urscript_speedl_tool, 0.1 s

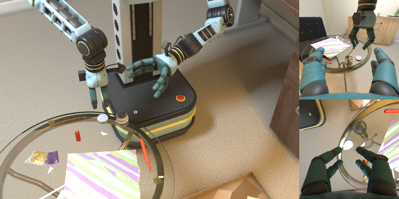R -165 847 891, 0 100 0, 22 0 -98, 32, tips 19 -24 131, 19 24 131, -19 24 131, -19 -24 131. L -23 812 940, -74 17 -66, -67 0 75, 112, tips 19 66 131, 19 -66 131, -19 -66 131, -19 66 131. Camera 1550, 0 69 72, 100 0 0

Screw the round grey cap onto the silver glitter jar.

speedl(in_tool([-0.002, -0.004, 0.113, 0.00, 0.00, 0.00]), a=5) # right
rq_move(181) # right
set_thumb([0.000, 0.000, 0.000]) # right
set_index([0.000, 0.000, 0.000]) # right
set_middle([0.000, 0.000, 0.000]) # right
set_ring([0.000, 0.000, 0.000]) # right
speedl(in_tool([-0.109, 0.000, 0.018, 0.00, 0.00, 0.00]), a=5) # left
rq_move(0) # left
set_thumb([0.000, 0.000, 0.000]) # left
set_index([0.000, 0.000, 0.000]) # left
set_middle([0.000, 0.000, 0.000]) # left
set_ring([0.000, 0.000, 0.000]) # left
